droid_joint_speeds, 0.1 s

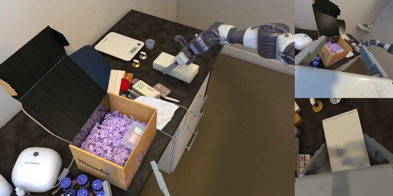R joints 64 54 -81 49 -35 0 -94, 671 -538 24, 59 -2 -81, -6 -100 -2, 104. L joints -3 62 1 144 -22 -13 -95, 461 162 326, 72 -69 -7, -66 -72 21, 104. Torso joints 691. Camera 308 371 890, 31 -58 -75, -88 -48 0

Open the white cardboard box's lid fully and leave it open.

[-0.47, 0.33, 0.16, 0.59, 0.82, -0.14, 0.05, 0.00, 0.01, 0.00, -0.01, -0.03, 0.00, 0.02, 0.00, 0.00, 0.000]
